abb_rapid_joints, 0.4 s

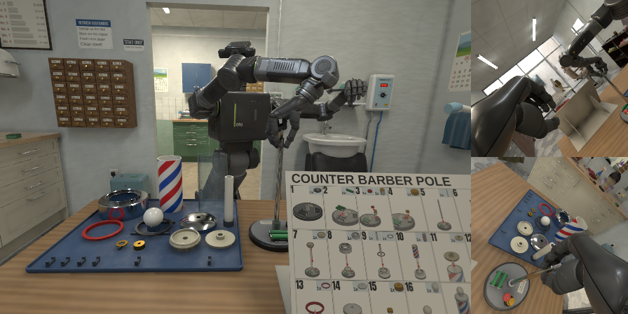R joints 115 -1 -134 40 -60 116 -33, 557 -161 295, 0 0 -100, -52 -85 0, 6, tips 14 35 124, 23 52 124, 6 61 126, -9 41 57, -22 41 51. L joints 48 84 -23 113 134 -40 -40, 444 268 426, 48 -51 -71, -40 60 -69, 16, tips 15 -31 124, 21 -62 125, 4 -62 126, -12 -62 122, -28 -65 109. Torso joints 311. Base. Camera 1067 -584 397, -86 46 -22, 47 88 2
T_ROB_R: MoveAbsJ [115.3,-1.3,-133.9,40.1,-60.4,115.5,-32.8], vmax, fine, tool0;
T_ROB_R: g_MoveTo 6.4;
T_ROB_R: Set_thumb [14.2,34.9,123.7];
T_ROB_R: Set_index [23.2,52.0,124.5];
T_ROB_R: Set_middle [5.8,60.6,126.3];
T_ROB_R: Set_ring [-9.5,40.7,56.7];
T_ROB_R: Set_little [-22.0,40.9,51.3];
T_ROB_L: MoveAbsJ [47.7,83.7,-22.7,112.7,133.7,-39.6,-40.4], vmax, fine, tool0;
T_ROB_L: g_MoveTo 15.8;
T_ROB_L: Set_thumb [15.2,-31.4,124.4];
T_ROB_L: Set_index [20.9,-62.0,125.4];
T_ROB_L: Set_middle [4.1,-62.3,125.7];
T_ROB_L: Set_ring [-12.4,-62.3,121.7];
T_ROB_L: Set_little [-27.7,-65.1,109.4];
Set_torso [310.8];
Set_base [0.0,0.0,0.0];

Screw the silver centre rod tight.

T_ROB_R: MoveAbsJ [115.3,-1.5,-133.8,39.6,-60.6,115.9,-33.6], vmax, fine, tool0;
T_ROB_R: g_MoveTo 26.1;
T_ROB_R: Set_thumb [14.2,25.4,123.7];
T_ROB_R: Set_index [23.9,69.1,124.0];
T_ROB_R: Set_middle [6.0,68.6,125.2];
T_ROB_R: Set_ring [-9.5,41.5,61.7];
T_ROB_R: Set_little [-21.0,39.7,54.3];
T_ROB_L: MoveAbsJ [47.9,83.4,-22.8,112.6,133.3,-39.8,-40.2], vmax, fine, tool0;
T_ROB_L: Set_index [20.9,-62.5,125.6];
T_ROB_L: Set_middle [4.1,-62.5,125.8];
T_ROB_L: Set_ring [-12.4,-62.2,121.8];
T_ROB_L: Set_little [-27.7,-65.4,109.5];
Set_base [0.0,0.1,0.0];
